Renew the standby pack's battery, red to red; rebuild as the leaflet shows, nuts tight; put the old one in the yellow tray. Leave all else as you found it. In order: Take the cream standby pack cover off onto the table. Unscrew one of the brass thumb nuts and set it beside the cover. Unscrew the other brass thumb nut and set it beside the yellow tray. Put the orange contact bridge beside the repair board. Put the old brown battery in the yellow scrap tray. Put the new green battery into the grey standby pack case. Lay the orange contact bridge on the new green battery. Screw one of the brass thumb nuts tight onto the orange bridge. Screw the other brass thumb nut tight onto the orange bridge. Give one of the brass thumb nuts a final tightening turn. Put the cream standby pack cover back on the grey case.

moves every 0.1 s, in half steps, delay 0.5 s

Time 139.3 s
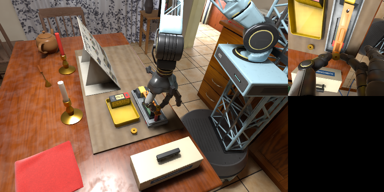C543 R526634382500600500585500553021t500477675i530594676m500521677r470595676e543507480

hold
hold
R498500500
hold
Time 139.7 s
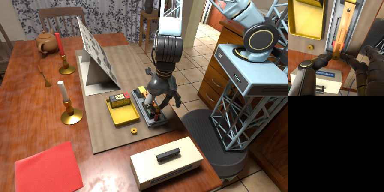C543 R526636381500600500585500553021t500477675i530594676m500522677r470595676e542508480

hold
R500500500500516502500t500510497m500482493
R502500498500534502500t500511496m500481492
R502500498500560500500e512476481
R502500498498580500500m500481493
R500498500498592500500
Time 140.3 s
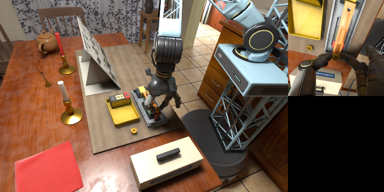C543 R526637382500600500585500553021t500477675i530594676m500522677r470595676e542509480

R500498500500594500500e521462468
R500500500500594500500
R500500500500596500500
R500498500498596500500e524464463
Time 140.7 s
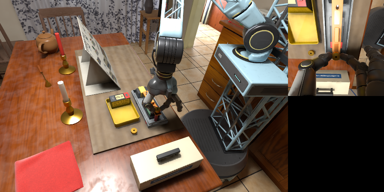C543 R526637382500600500597500526021t500477675i530594676m500521677r470595676e543506477

R500500500498596500500
R500498500498598500500
R500498498500598500500
R500500500500598500500e523470457
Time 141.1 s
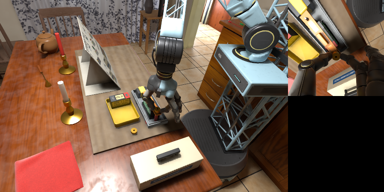C543 R526637382500600500592500461021t500477675i530594676m500521677r470595676e547498471

R500500500500600500500
R500498500500602500500
R500498500500604500500
R500498500498604500500
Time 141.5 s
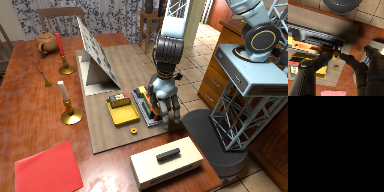C543 R526637381500600500545500411021t500477675i530594676m500521677r470595676e553490462

R500498502498604500500e528478459
R500500502500604500500
R500498502500606500500
R500498500500608500500
